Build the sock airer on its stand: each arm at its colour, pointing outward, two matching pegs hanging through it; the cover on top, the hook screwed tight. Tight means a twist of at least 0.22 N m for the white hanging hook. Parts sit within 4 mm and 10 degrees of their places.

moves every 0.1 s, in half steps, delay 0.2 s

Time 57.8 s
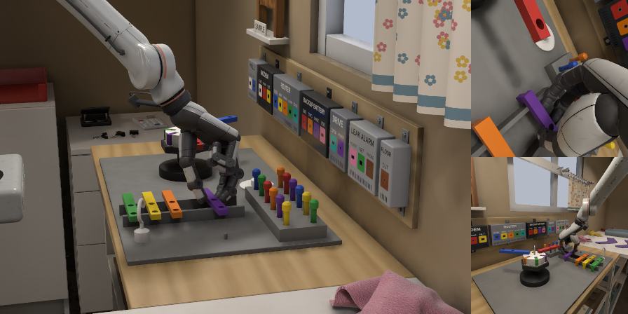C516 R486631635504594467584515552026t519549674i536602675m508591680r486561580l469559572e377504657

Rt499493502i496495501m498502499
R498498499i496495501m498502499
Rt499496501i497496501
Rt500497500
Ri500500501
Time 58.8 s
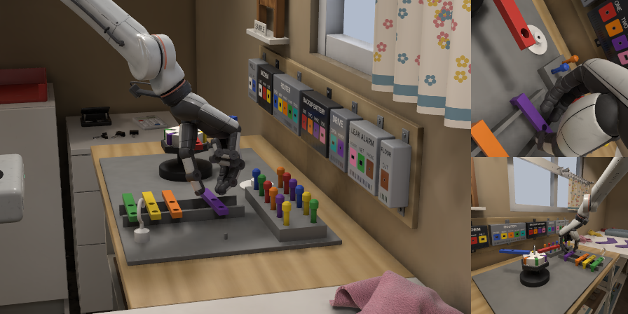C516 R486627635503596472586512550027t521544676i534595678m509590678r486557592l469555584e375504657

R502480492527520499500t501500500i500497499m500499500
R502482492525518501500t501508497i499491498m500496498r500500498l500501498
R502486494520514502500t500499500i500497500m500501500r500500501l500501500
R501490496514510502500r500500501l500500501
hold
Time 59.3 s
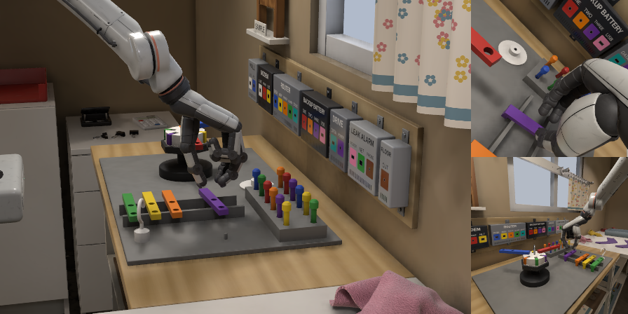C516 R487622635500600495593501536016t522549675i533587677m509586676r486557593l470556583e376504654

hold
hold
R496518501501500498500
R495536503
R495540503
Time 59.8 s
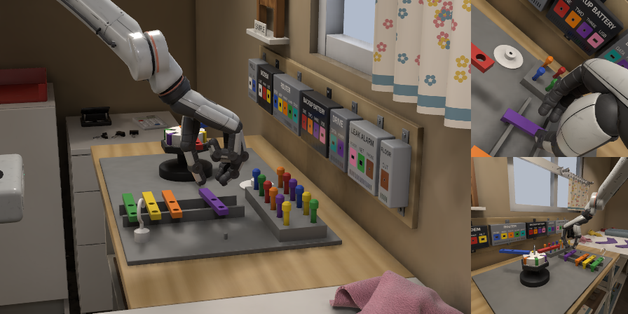C516 R488622635500600500594500533023t521544676i534589678m509589678r486557594l470555585e376505653

R498530501
R498524499
R498518499
R498512499
R498510499
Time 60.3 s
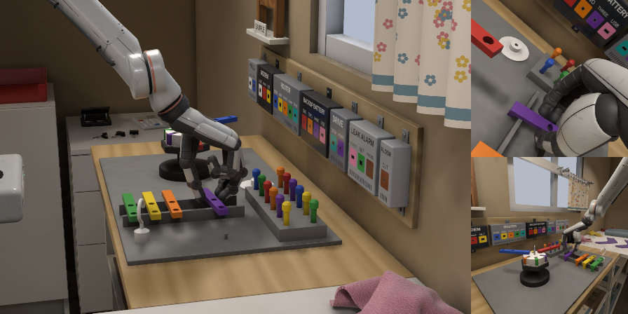C516 R487631635500600500594500533023t521544677i534589678m509589678r486557594l470555585e380506651

R498506501
R498502501
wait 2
Rt500505500i500495500m500495500
hold
R500500500t500505500i500495500m500495500
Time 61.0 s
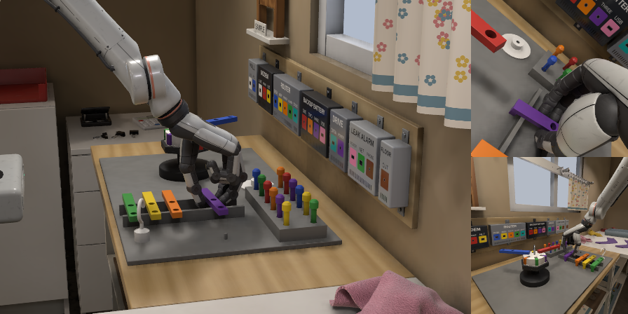C516 R487633635500600500594500533023t521544677i534589678m509589678r486557594l470555585e381507651

Rt500504499i499498499m500498499r500500499
Rt501516495i498493498m500493497r500501496l501501497
Rt503528490i498488495m499488494r500500496l501501496
Rt503530489i498485495m499486494r500500496
Rt503530489i498484495m499485494r500500496l501501496
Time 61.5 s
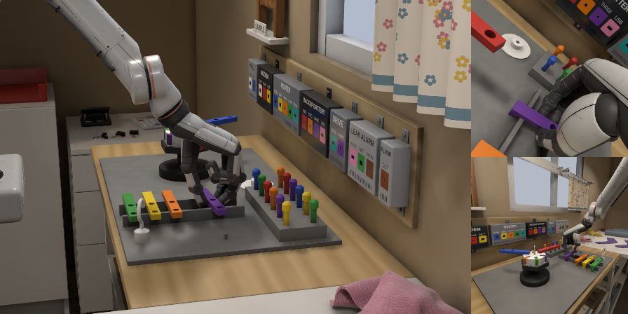C516 R487633635500600500594500533016t522548677i533585678m509585678r486557593l470555584e381507651

R498482501r500500496
R498456501i497485495r500501496l501501497
R496428505500502500500m499486493r500501496l500501497
R492408512502506501500
R485402523500514500500r500501496l500501497
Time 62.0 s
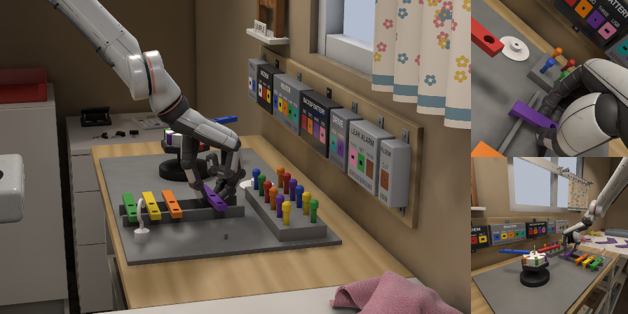C516 R487629635500600500594500533014t522549676i534584678m509584678r486557587l470557578e379506652

R476406535500522500500
R470418548499526502500r499501497l500501497
R467434553499530502500
R468450553499530502500r499502498
R469460552500530500500
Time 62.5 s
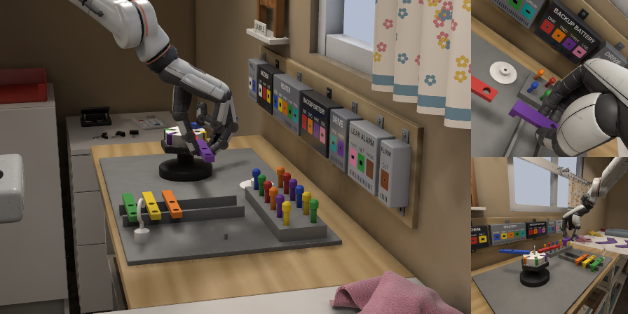C516 R482605642501600500598499519014t522549676i533584678m509584678r486559582l470559574e360500661

R469466552500530500500
R467474551501528502500
R469478552501528502500
R468482553499530502500
R466486555499532502500
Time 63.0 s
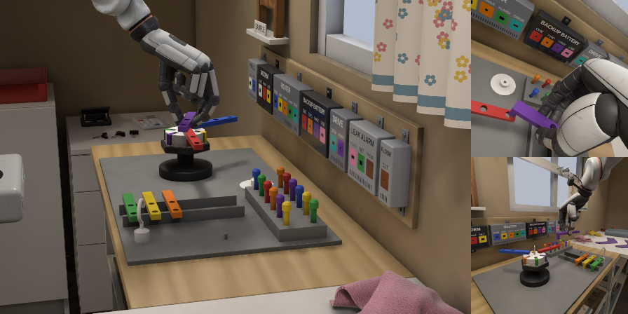C516 R474595656501600500600499490014t522549676i533584678m509584678r486560580l469559573e342500665

R465490557500534500500
R465494559502534501500
R463498558501534502500
R462502560501536502500
R464508561499536502500
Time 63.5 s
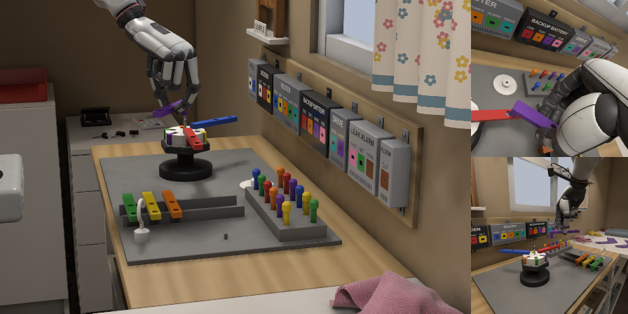C516 R465591671502600500592499460014t522549676i533584678m509584678r486560580l469559573e333501662

R465516559501534504500
R467524553501532504500
R474536542501524504500
R482536526501514504500
R490522512
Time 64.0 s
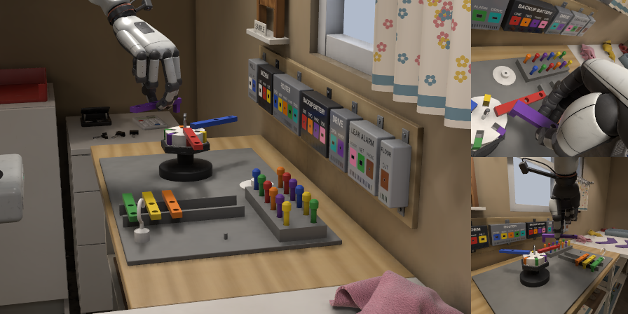C516 R455594686502600499574498433014t522549676i533584678m509584678r486560580l469559573e338500660

R497506503501502502500
hold
hold
hold
hold
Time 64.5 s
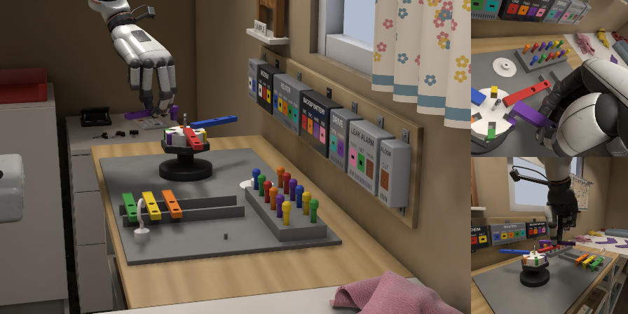C516 R453599690501600499569499428014t522549676i533584678m509584678r486560580l469559573e342500661

R499500498
hold
R501500498
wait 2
R502512499500498500500
R504524499
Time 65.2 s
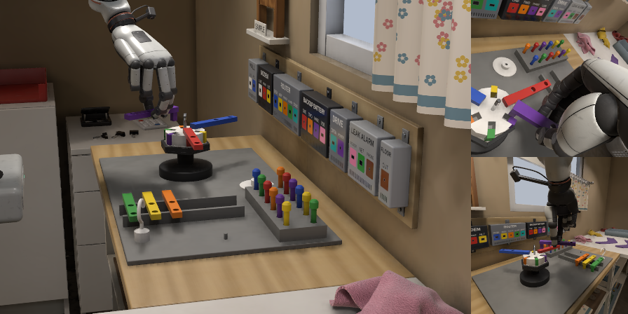C516 R453599690500600500569499428014t522549676i533584678m509584678r486560580l469559573e342500661

R502528499
R500524500
R500518500
R501512498
R499508498
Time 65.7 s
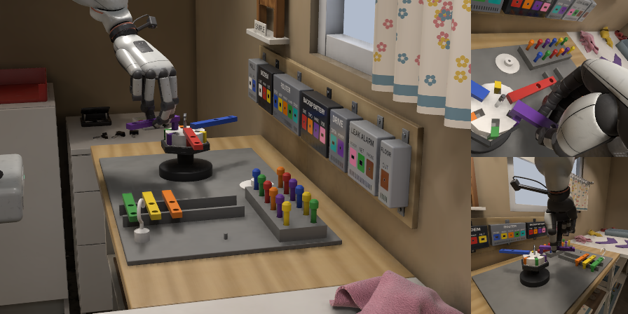C516 R454605690500600500570499428014t522549676i533584678m509584678r486560580l469559573e345499663

R498506499
R498506499
R501508498
hold
hold
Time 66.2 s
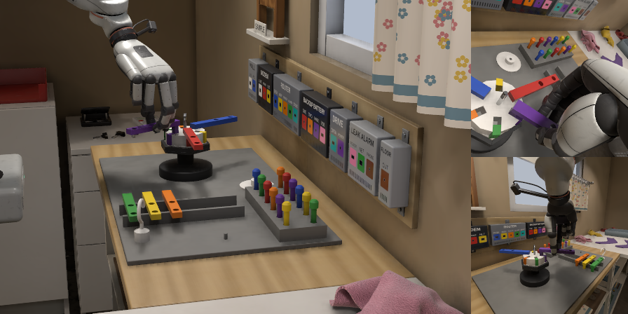C516 R454608690501600500570499428014t522549676i533584678m509584678r486560580l469559573e346499663

R498498499
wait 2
R501504498501498498500
R501510498
R499512498
R498514499
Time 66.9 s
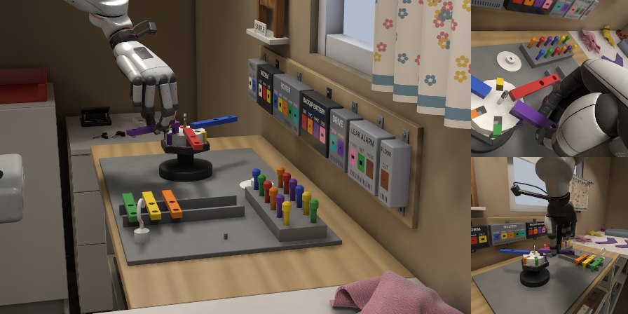C516 R454609690501600500570499429014t522549676i533584678m509584678r486560580l469559573e346499663

R500512500
R500508500
hold
hold
hold
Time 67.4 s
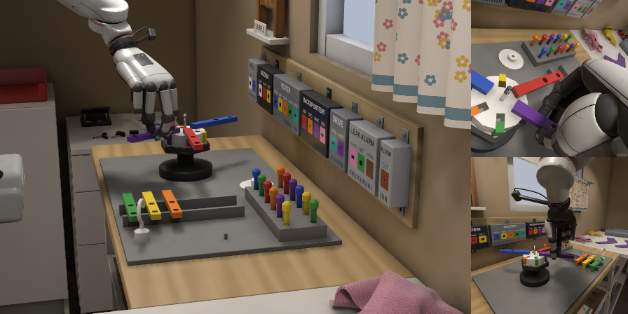C516 R454612690501600500570499429014t522549676i533584678m509584678r486560580l469559573e347499664

Rt501515495i499493497m499493497
Rt499500500i500499500m500499500
R501496498t500499500i500501500m500501500
R501492498t500499500i500502500m500502500
R498486499t500499500i500502500m500502500
R498480499t500498500i500503500m500503500
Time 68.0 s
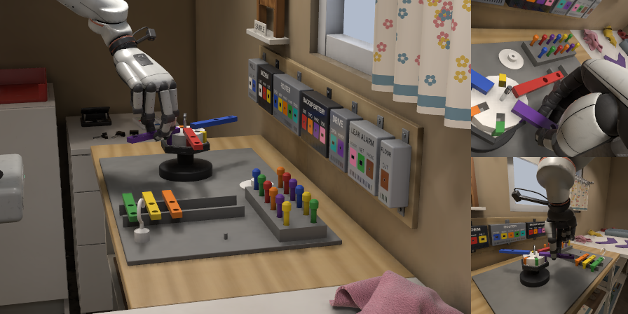C516 R454612690501600500570499429017t521547677i533585678m509585678r486560580l469559573e347499664

R501468496502498501500
R501458490500494500500r500499502l500499502
R503464474500488500500r500498506l500498505
R508476457500480500500r500499505l500498504
R513488439500470500500r500498509l502496505
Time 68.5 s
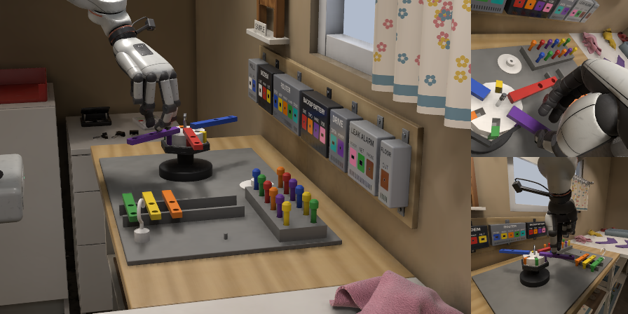C516 R454605689501600500572499430023t521544677i533589678m509589678r486560580l469559573e343499662

R514496427500464500500r500499507l501498505
R513504425500464500500r500499507
R512508427500464500500r500500503l501500503
R513510431498466499500r500500502l501500502
R513512437499470498500l501500502
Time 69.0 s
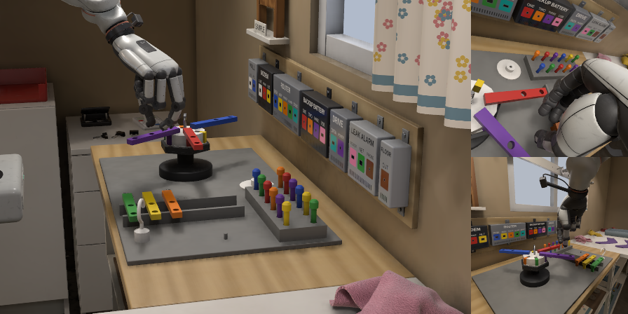C516 R457602673500600501588501453023t521544677i533589678m509589678r486557592l469555581e332501661

R512514443499474498500
R508514448501476498500l500501501
R507514452500478500500
R509512453498478499500
R509516455498478499500
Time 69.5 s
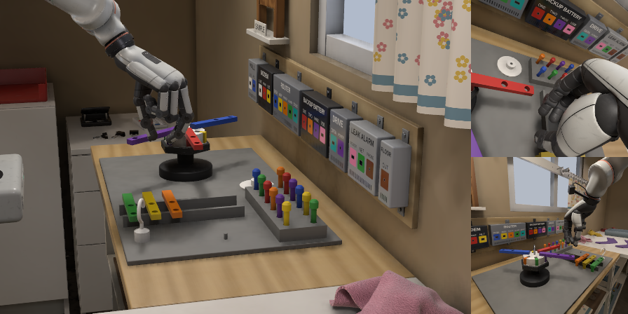C516 R461606658499600501598501480023t521544677i533589678m509589678r486557594l470555584e333501666

R509518455501478498500
R509518455501478498500
R509522453498478499500
R510528449498474499500
R511534447500472500500
